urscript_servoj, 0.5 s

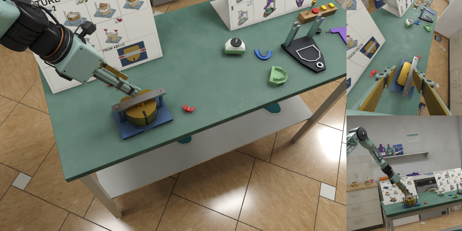R joints -43 51 91 -59 27 78, 834 570 146, 53 -4 -85, 23 -95 19, 62. Torso joints 227. Camera 756 63 832, 21 45 -87, 91 -41 1
servoj([-0.7520, 0.8927, 1.5925, -1.0317, 0.4770, 1.3582])
rq_move(165)
set_torso([0.227])

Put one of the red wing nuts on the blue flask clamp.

servoj([-0.6948, 0.8881, 1.5228, -0.3697, 0.4128, 0.5056])
